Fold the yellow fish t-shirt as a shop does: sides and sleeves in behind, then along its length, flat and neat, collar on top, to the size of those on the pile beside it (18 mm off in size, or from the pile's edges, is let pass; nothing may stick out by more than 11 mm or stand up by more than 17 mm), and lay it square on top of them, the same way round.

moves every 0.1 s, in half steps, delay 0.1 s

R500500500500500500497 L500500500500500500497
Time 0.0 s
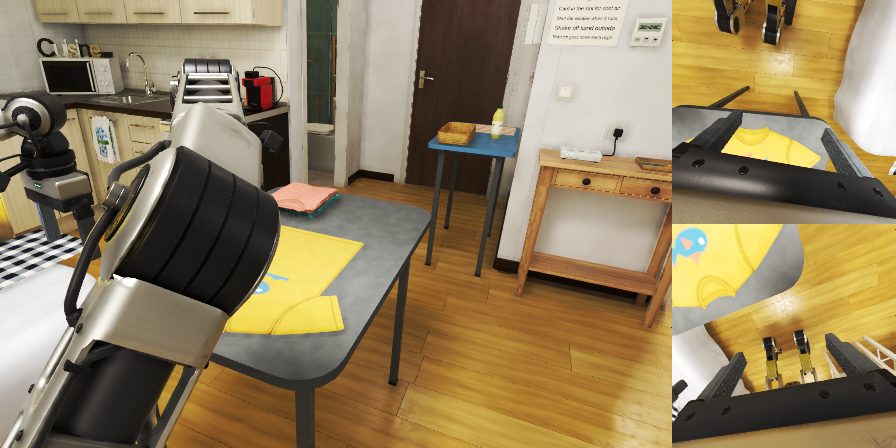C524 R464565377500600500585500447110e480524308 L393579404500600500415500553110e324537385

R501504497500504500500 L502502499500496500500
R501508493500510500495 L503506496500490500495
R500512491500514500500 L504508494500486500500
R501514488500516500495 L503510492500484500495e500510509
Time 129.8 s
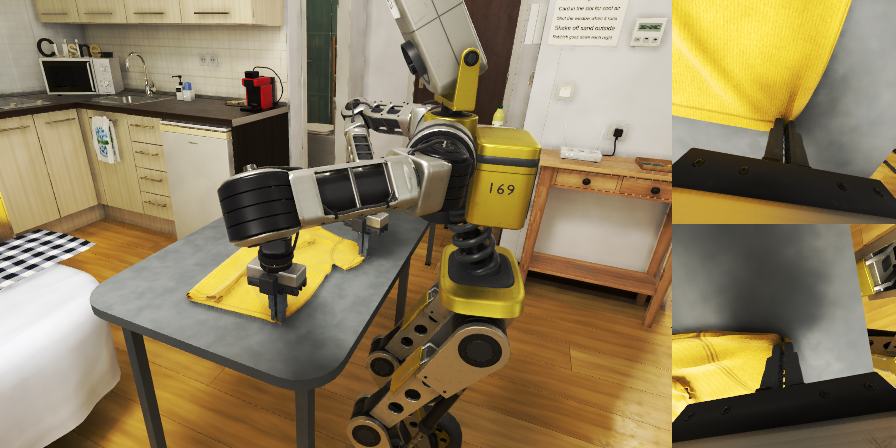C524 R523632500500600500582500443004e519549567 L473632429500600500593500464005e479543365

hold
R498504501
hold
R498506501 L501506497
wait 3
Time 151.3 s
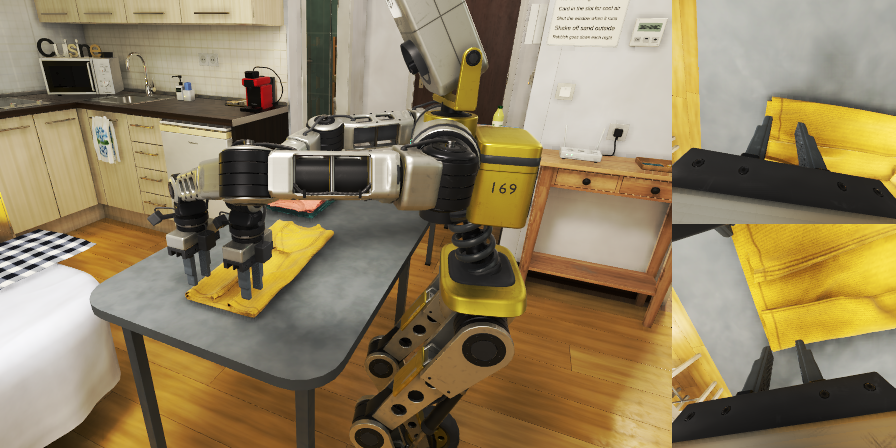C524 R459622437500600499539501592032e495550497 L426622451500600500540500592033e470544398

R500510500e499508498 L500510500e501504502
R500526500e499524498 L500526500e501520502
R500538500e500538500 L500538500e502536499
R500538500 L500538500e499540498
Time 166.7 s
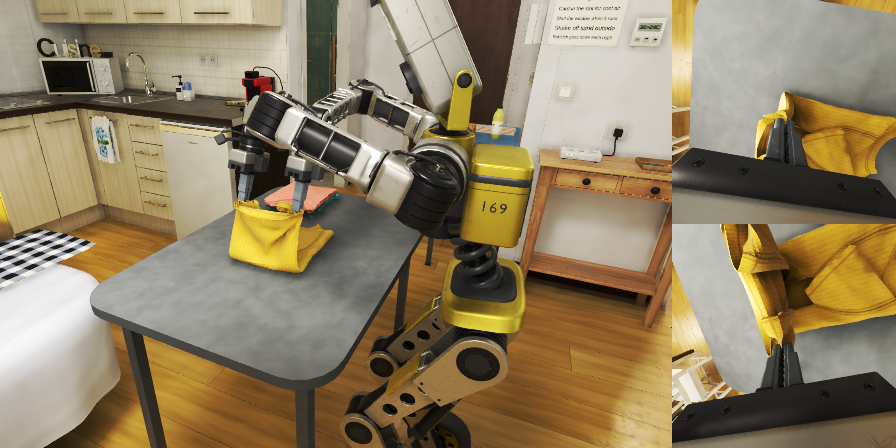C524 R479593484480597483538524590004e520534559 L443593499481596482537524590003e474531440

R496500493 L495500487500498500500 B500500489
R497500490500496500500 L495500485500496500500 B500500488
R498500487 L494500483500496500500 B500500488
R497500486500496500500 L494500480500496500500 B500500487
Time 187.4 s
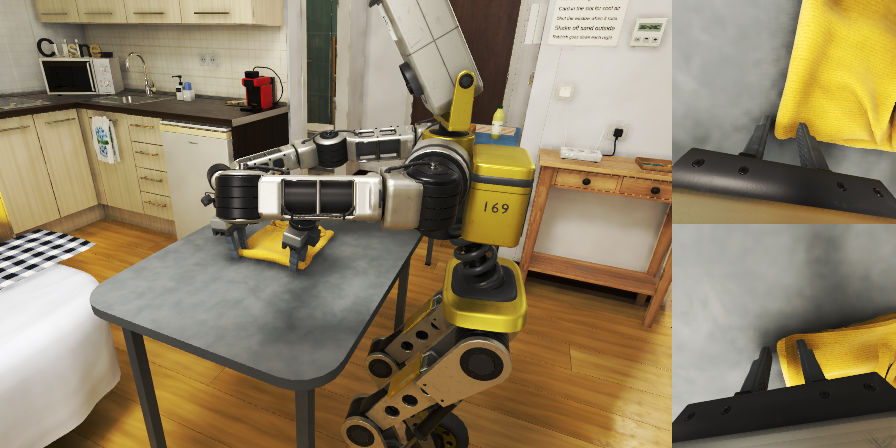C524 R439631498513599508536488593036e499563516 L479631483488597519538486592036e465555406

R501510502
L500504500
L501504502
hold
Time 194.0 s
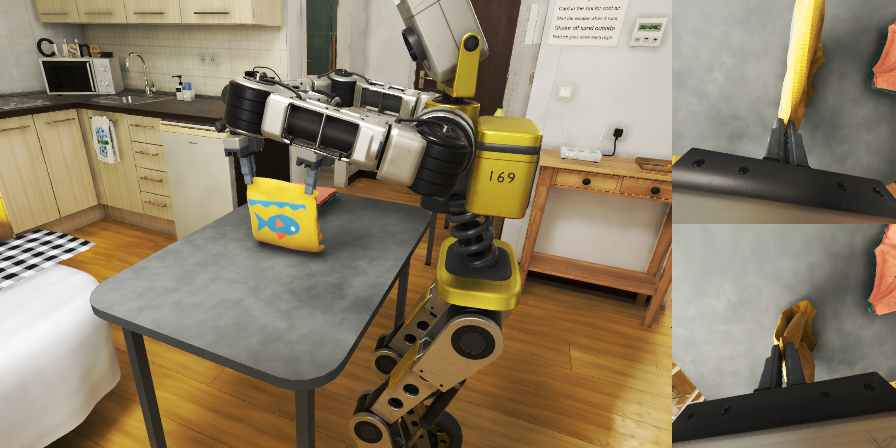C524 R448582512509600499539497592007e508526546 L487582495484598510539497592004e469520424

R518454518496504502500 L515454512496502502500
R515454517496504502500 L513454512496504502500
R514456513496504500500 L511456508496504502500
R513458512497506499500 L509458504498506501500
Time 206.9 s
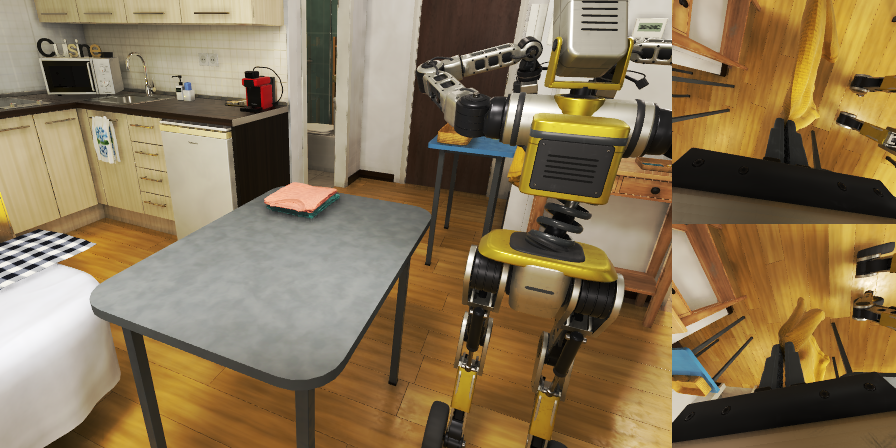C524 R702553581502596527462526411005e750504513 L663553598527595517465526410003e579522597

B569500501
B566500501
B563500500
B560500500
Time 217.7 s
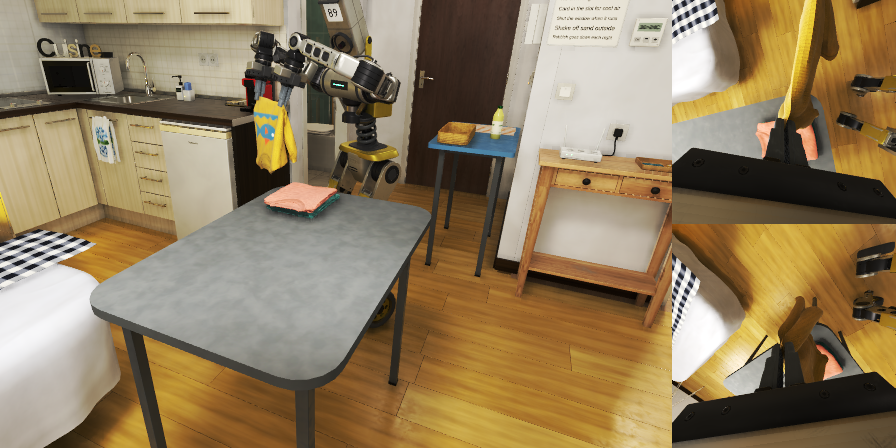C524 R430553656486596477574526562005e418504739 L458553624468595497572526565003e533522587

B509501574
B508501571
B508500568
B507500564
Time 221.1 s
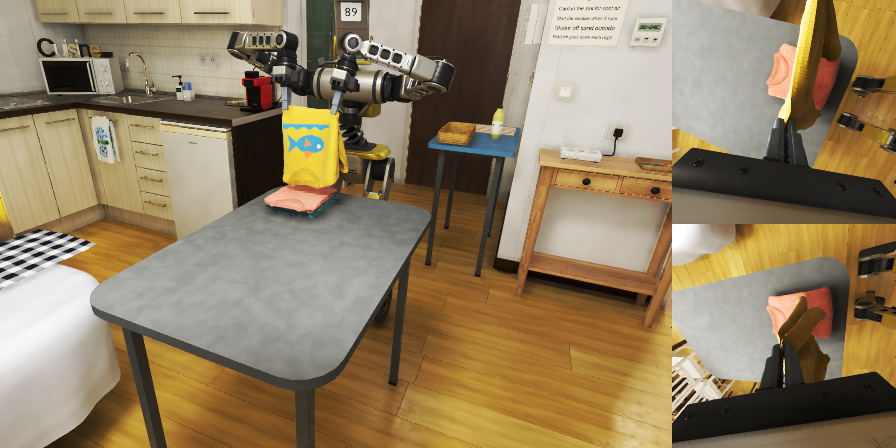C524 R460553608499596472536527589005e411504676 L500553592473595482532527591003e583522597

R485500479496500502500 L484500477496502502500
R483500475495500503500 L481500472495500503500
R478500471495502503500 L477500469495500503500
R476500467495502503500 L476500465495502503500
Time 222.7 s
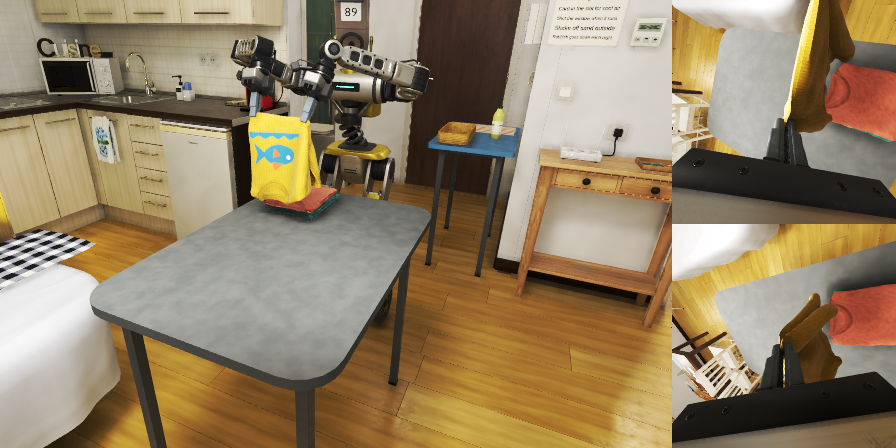C524 R438553570490588454537546581005e418511663 L477554553465587465530546583003e562525596

R476508445491500505500 L478508444491500505500
R481510449493500504500 L479508450493498504500
R482510455493500504500 L482510455493498504500
R484512461492500502500 L484510461
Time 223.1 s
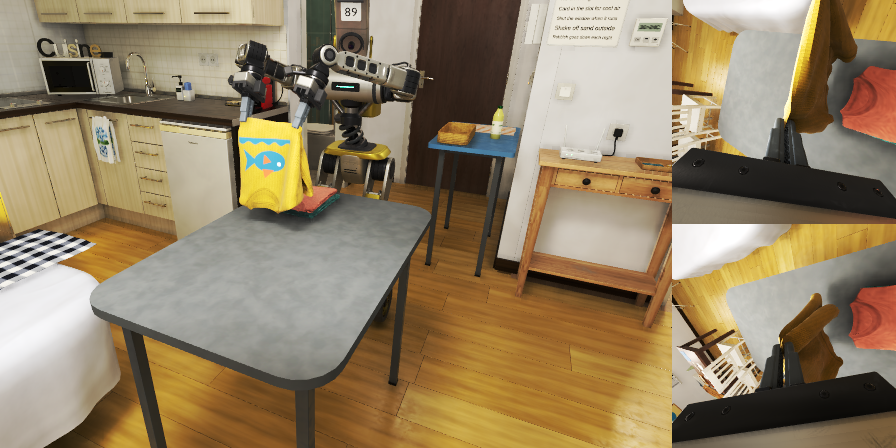C524 R433556559487585450535551578005e423515657 L473556542463584460529551581003e555527596

R486514469 L486514469495500503500
R489520474496500502500 L487518475494500501500
R492524479496500502500 L492526479
R494528483496500502500 L494528483496500502500
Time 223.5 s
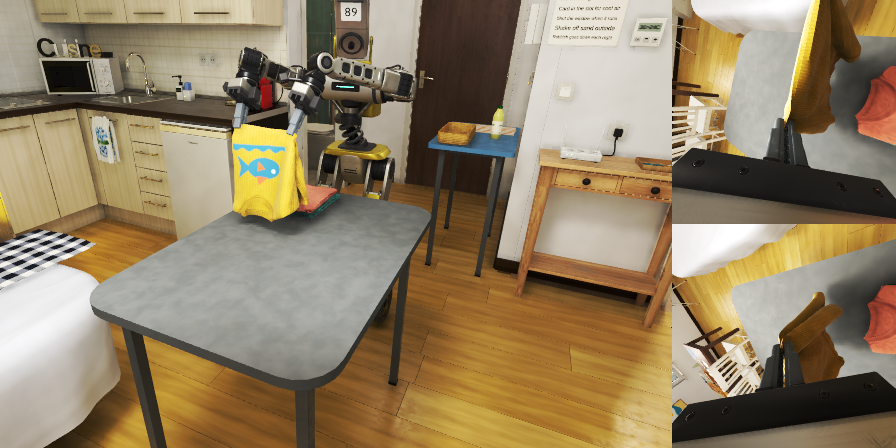C524 R431561553487584447535554576005e426519653 L470561536462582458528554579003e551529597

R493528486496502502500 L495528487
R495526489 L496524488
R498520492498500501500 L495520491498498501500
R497514495 L497516495
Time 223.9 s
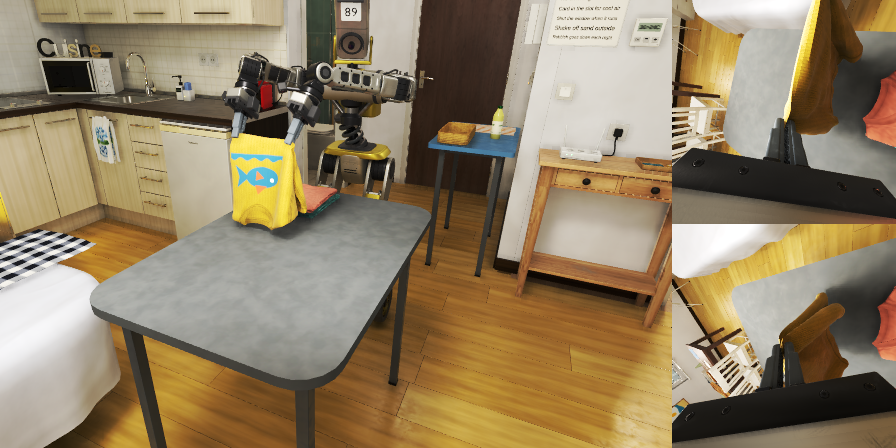C524 R430565550486583446535555575005e426522652 L469565534462582456528555579003e549532597

R499508498498500501500 L499508498498500501500
hold
hold
hold
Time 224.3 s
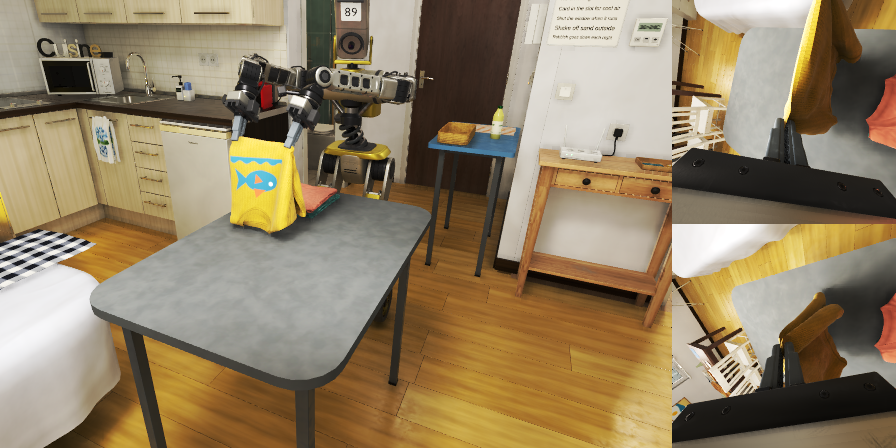C524 R430567550485582445535556575005e426523652 L469567533462581456527556578003e550533597

hold
hold
hold
hold
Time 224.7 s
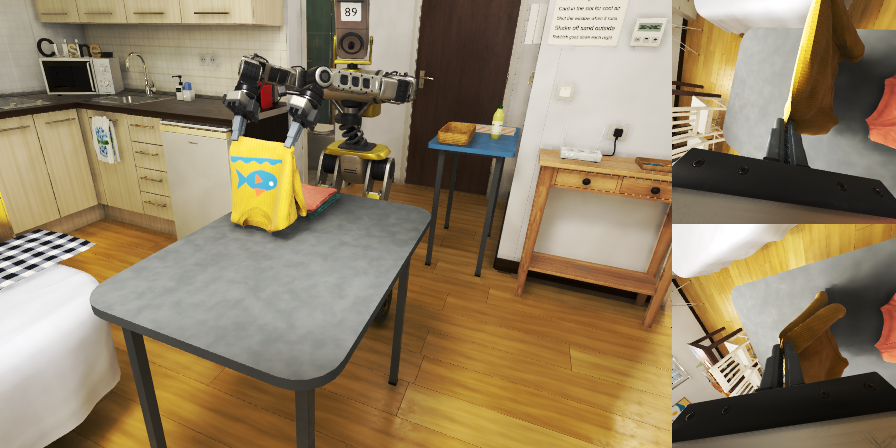C524 R430567550485582445535556575005e426523652 L469567533462581456527556578003e550533597

hold
hold
hold
hold
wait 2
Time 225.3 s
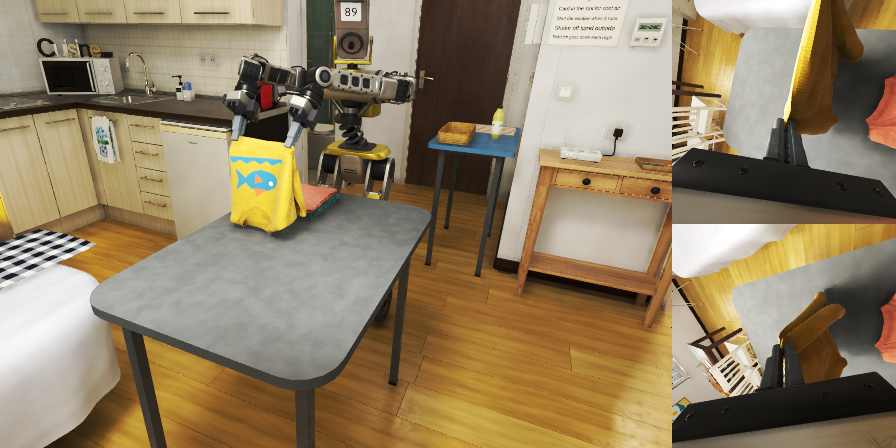C524 R430567550485582445535556575005e426523652 L469566533462581456527556578003e550533597

hold
hold
R500502500 L500502500
R502506504 L502506504
R505512509502500499500 L505512509
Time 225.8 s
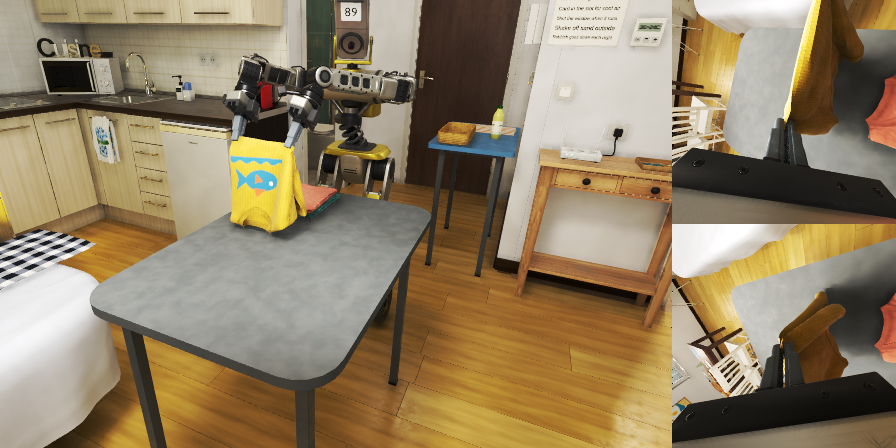C524 R430567550485582445535556575005e426523652 L469567534462581456527556578003e550533597

R504514512 L506516512502500499500
R505516513 L505516515
R505516515 L505516515
R506516517 L507516514
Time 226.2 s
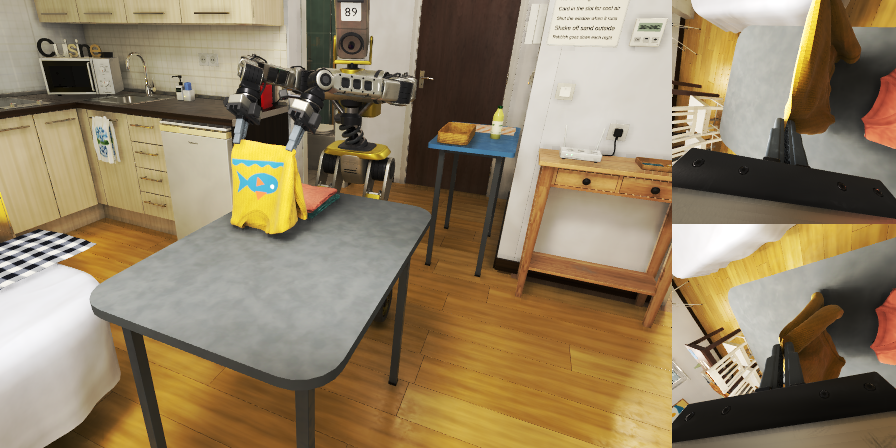C524 R431570553486583446535555576005e423523654 L470570536462582457528555579003e554535596

R506516517502498499500 L508518516502502499500
R507516519 L507518519
R508516521502500499500 L508516521502500499500
R509516522 L509516522
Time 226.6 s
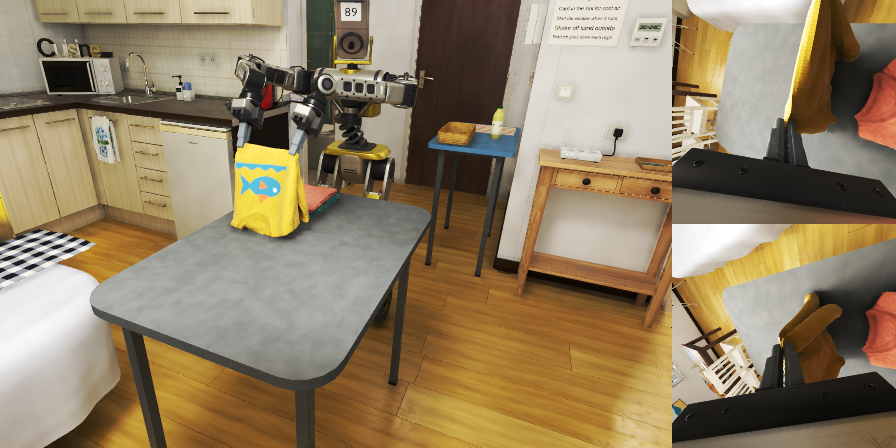C524 R432574557486583447535554576005e420523656 L472574540462582458528554579003e558536595

R512516523502500499500e488492513 L510516524502500499500
R511516526 L511516526
R512514528502500499500 L512514528502500499500
R512512528502500499500 L513512529502500499500
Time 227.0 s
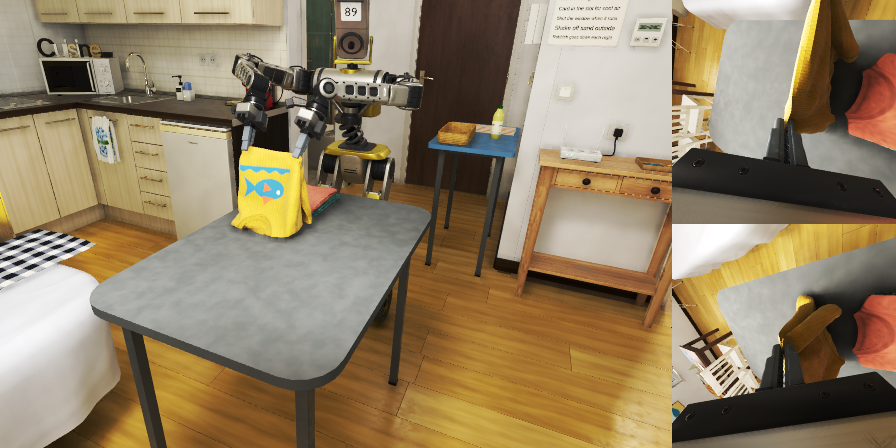C524 R435578563487584448535553577005e417522659 L475578546463583458529553580003e562537594

R513508529502500499500 L513508529502500499500
R513506534502500499500 L514506531502500499500
R514504536502500499500 L515504533
R514504536504500498500 L515504535504500498500
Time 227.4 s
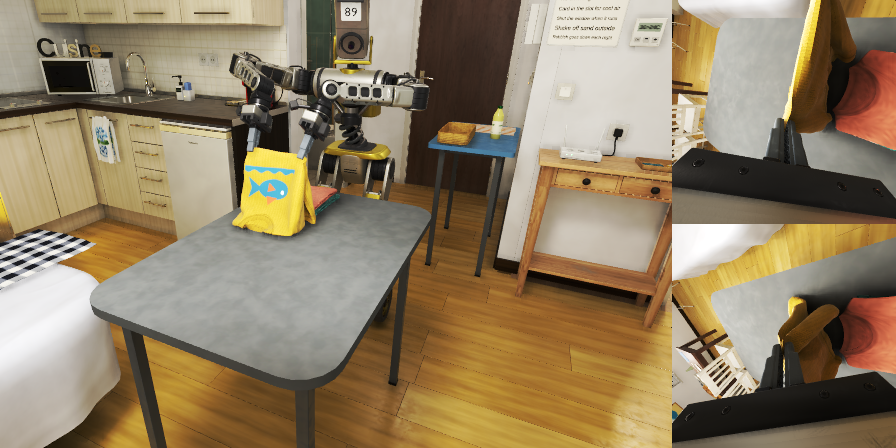C524 R438579569487585448536552577005e414521663 L477579552463583459529552580003e568538594

R515502535 L515504537
R516502537 L515502537
R515504537503500501500 L516502537502500499500
R515504537 L516504537
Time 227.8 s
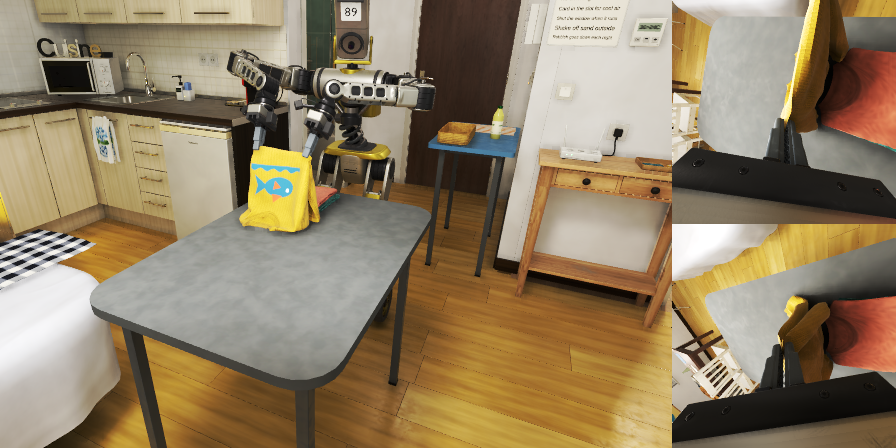C524 R441580577488586450536551578005e411520666 L481580560464584460529551581003e572538594

R516506537504500498500 L515506537504502498500
R516508537e492492515 L515508537e520494499
R515512535e492490515 L515510537
R515514537502498499500 L516514537502500499500
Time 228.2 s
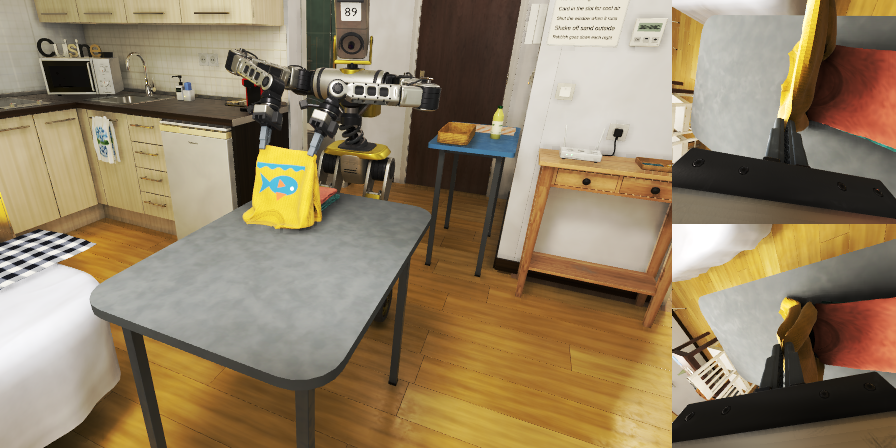C524 R444581585488587451537549579005e409518669 L484581568464585462530549582003e576537594

R516516537 L516518537
R515518535504500498500 L514520536503500501500
R515520535 L515520535504500500500
R515522537 L515522535
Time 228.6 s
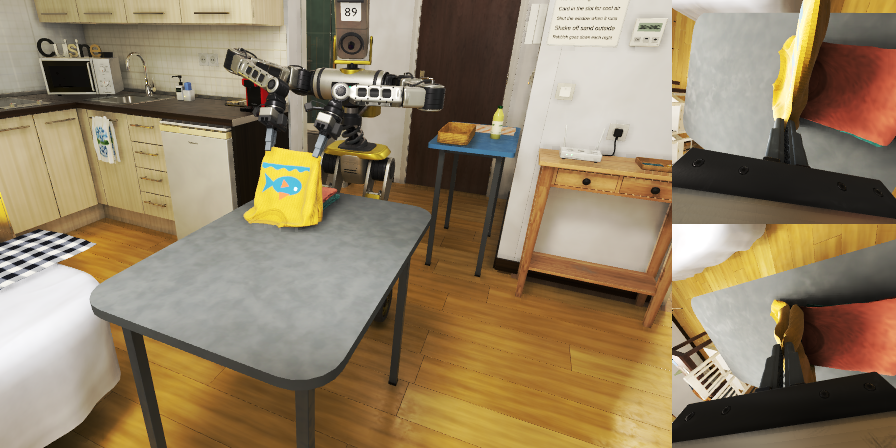C524 R448585593490587453537548580005e407519672 L487585576464586463530548582003e580539595

R514524536 L515522535
R513524534503500501500 L514524536
R515524533 L513524534
R515524533 L514524531502500499500
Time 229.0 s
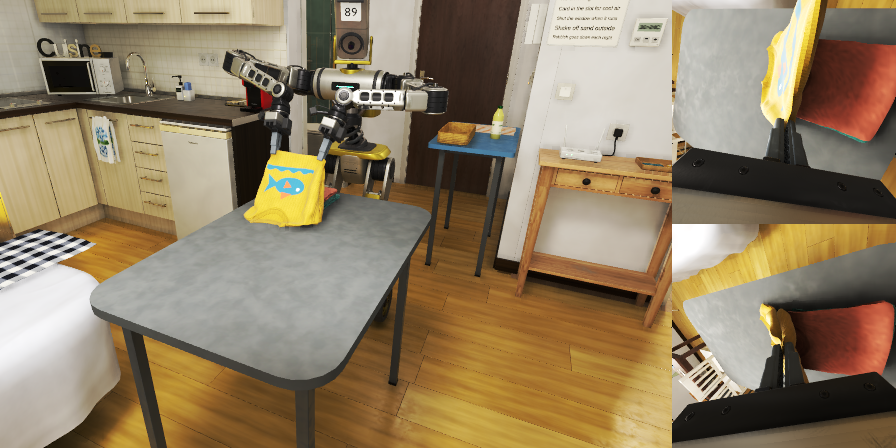C524 R451590600489588454536547580005e406520673 L491590584464586464531547583003e582542595

R514524531 L514522531
R513524529 L513522529
R513524529 L513526529
R511526530 L512526528
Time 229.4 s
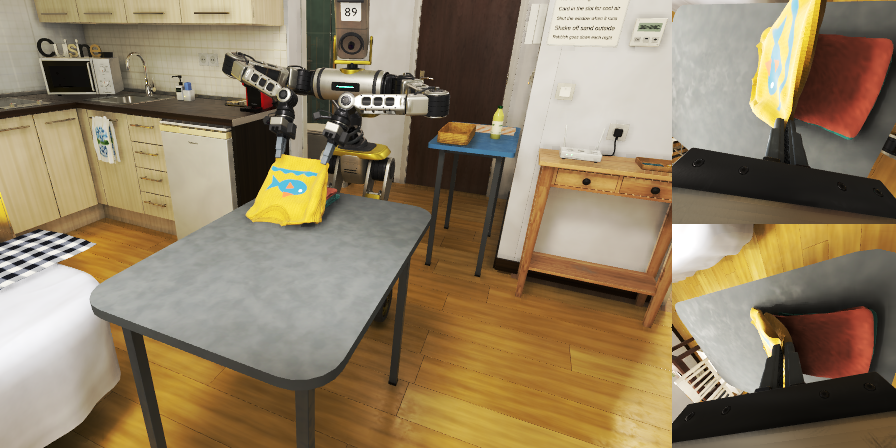C524 R454595607489588454536547580005e405523673 L494595590464587465531546583003e584544596

R512526528e497506499 L511526526
R511526526 L511526526
R510526524 L511526526
R510526524 L510526524
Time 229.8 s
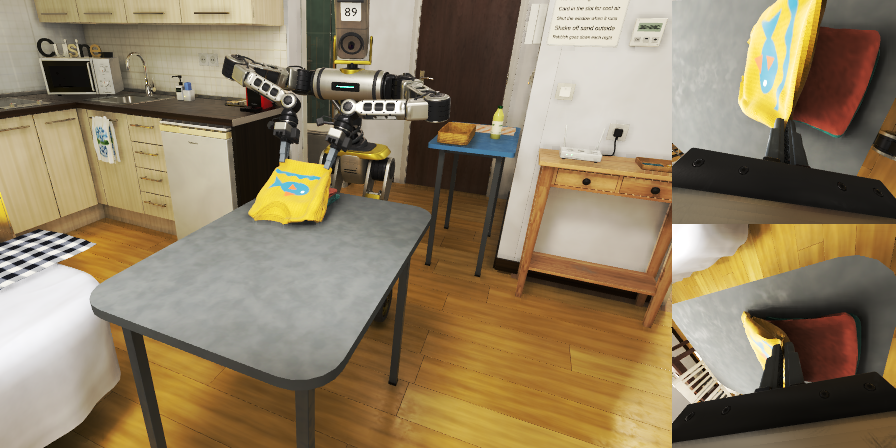C524 R457601613489588454536547580005e405525673 L496601596464587465531546583003e585548596

R510524524 L510524524
R510524524 L510524524
R509524522 L509524522
R509522522 L509522522e496508502
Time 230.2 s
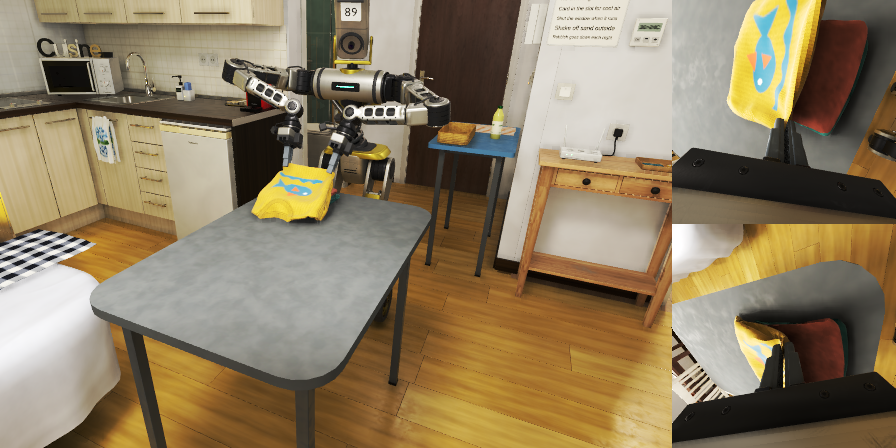C524 R459606618489588454536547580005e405529672 L498606601464587465531546583003e585551597

R508520521 L509522522
R508520521 L508520521
R508520521 L508518521
R509518518 L507516519
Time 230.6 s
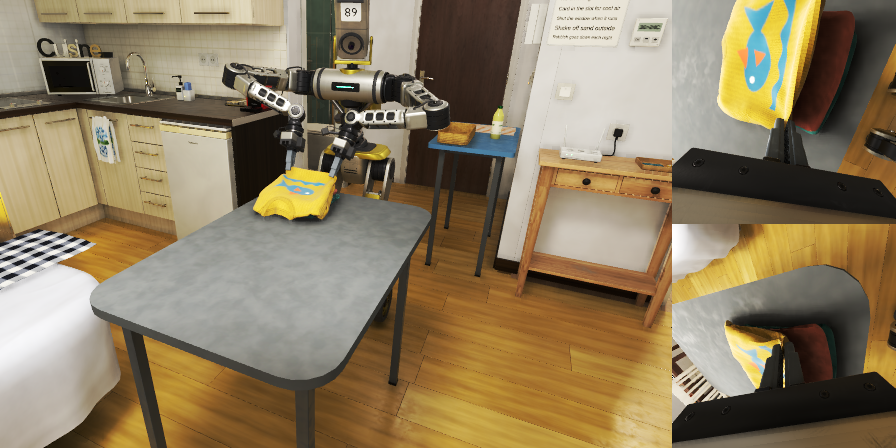C524 R461611623489588454536547580005e405533671 L500611606464587465531546583003e585554597

R509516518 L509516518
R507516519e502508495 L508516516
R506516517 L508516516
R507514514 L505514515
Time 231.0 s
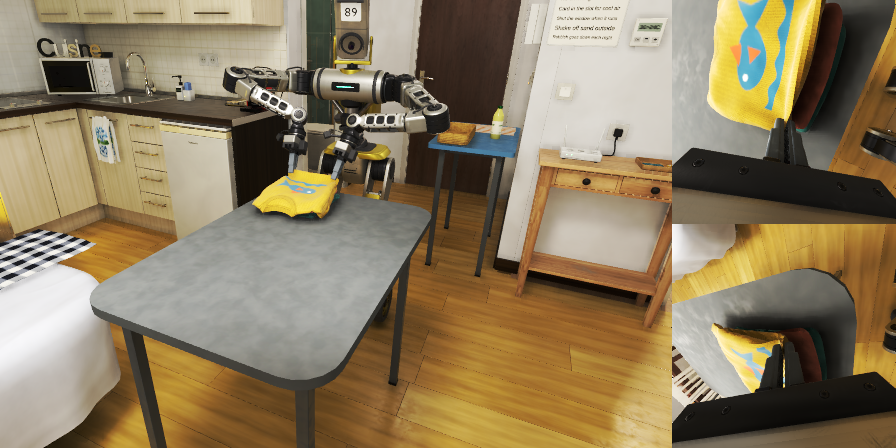C524 R462614627489588454537547580005e405535669 L502614610464587465531546583003e586556598

R507512514 L505512513
R505510513 L505512513
R502506508 L505508509
L502502504
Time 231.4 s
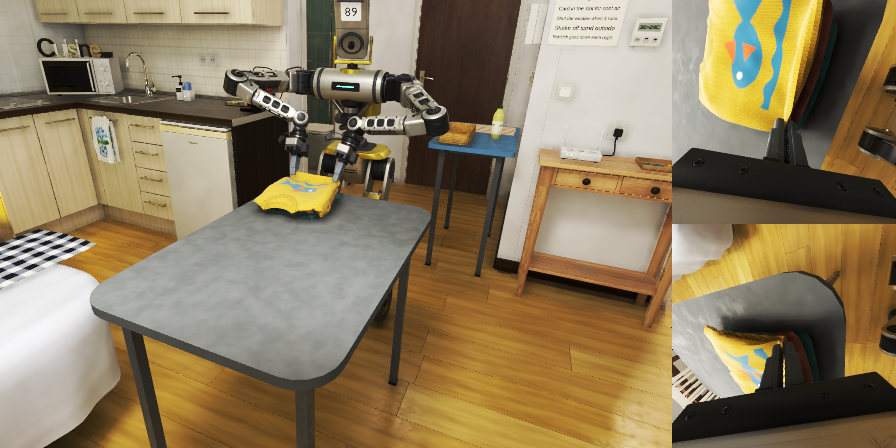C524 R464617629489588454536547580005e406537669 L503617613464587465531546583003e586558598

hold
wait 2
R501502502
R503504505 L501500502499498498500
R505504506500502500500 L502502504499500498500
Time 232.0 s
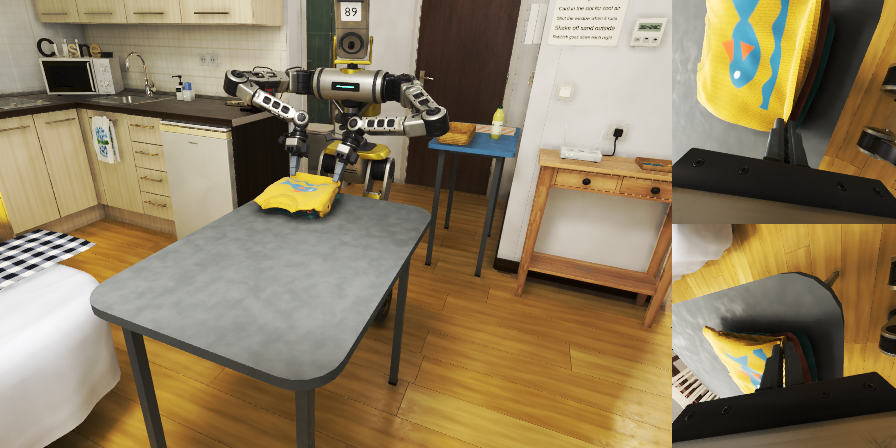C524 R464617630489588453537547580005e406538669 L503617613465587464530547583003e585558598

R505502506 L503502505
R505502509 L503502505
R505502509 L504502507500502500500
R505502509502502499500 L504502507
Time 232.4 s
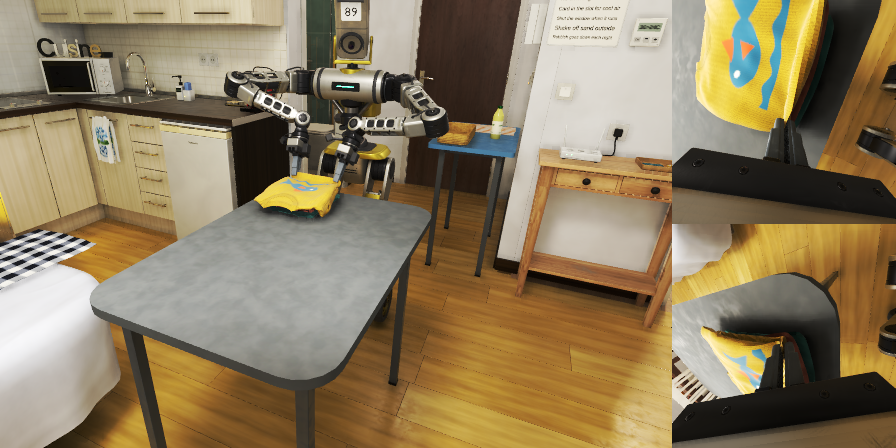C524 R465618631489588453537547580005e406539668 L504617614465587464532547583003e585559599

R506502508 L505502506
R506502508500502500500 L505504506
R506502508 L505504504500502500500
R504504507 L502502504
